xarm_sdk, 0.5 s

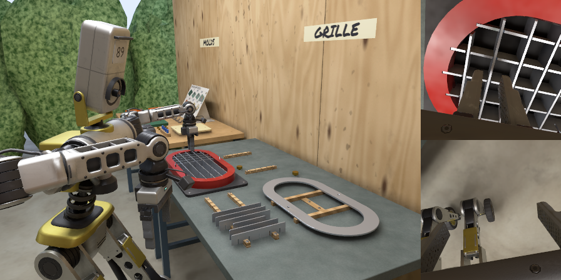R 328 -280 156, 0 0 -100, 0 -100 0, 110. L 189 626 81, 0 0 -100, 53 -85 0, 21. Base. Camera 589 -948 569, -18 95 -27, 98 18 -4
right.set_servo_cartesian([328.4, -280.1, 156.0, 180.0, 0.0, 0.0])
right.set_gripper_position(850)
left.set_servo_cartesian([188.6, 625.6, 80.5, -180.0, -0.3, 32.3])
left.set_gripper_position(164)
base.move(0.0, 0.0, 0.0)

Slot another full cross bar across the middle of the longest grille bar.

right.set_servo_cartesian([328.4, -280.0, 156.1, 180.0, 0.0, 0.0])
left.set_servo_cartesian([250.9, 516.1, 85.4, -180.1, 0.0, 32.3])
left.set_gripper_position(163)
